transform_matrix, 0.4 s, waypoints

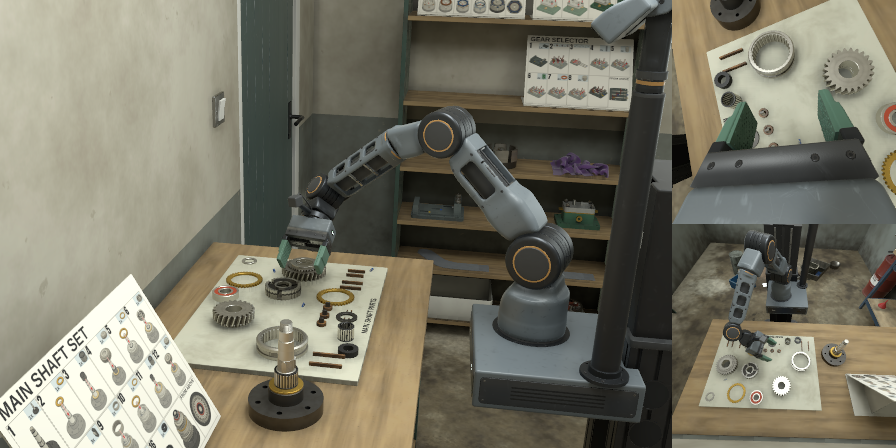R 560 -40 140, 16 77 -62, 98 -21 0, 76. Base. Camera 269 1510 793, 13 -93 -34, -99 -15 2
matrix: 0.128 0.978 0.162 0.560 0.605 -0.206 0.769 -0.040 0.786 -0.001 -0.619 0.140; gripper: 0.076
base: 0.000 0.000 0.000

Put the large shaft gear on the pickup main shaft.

matrix: 0.243 0.920 0.308 0.585 0.566 -0.392 0.725 -0.188 0.788 -0.003 -0.616 0.126
